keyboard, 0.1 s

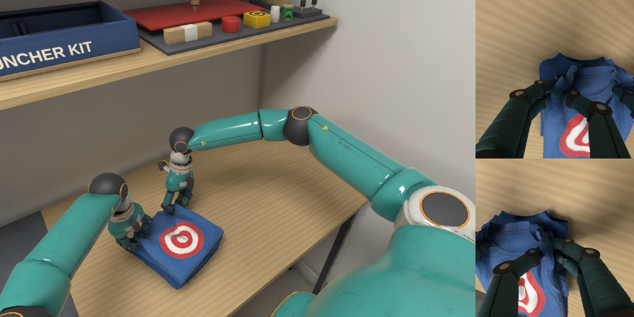R -160 674 559, -15 98 -13, 55 20 81, 3, tips 0 -19 145, 12 1 145, -12 1 146. L -244 669 445, 3 99 16, 57 -15 81, 0, tips 0 14 144, 12 -3 147, -12 -3 146. Base. Camera 738, 2 65 76, 100 -3 0

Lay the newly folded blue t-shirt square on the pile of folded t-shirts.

R> a1 f2 w1 l1 x3 L> a1 f3 w1 k1 l1
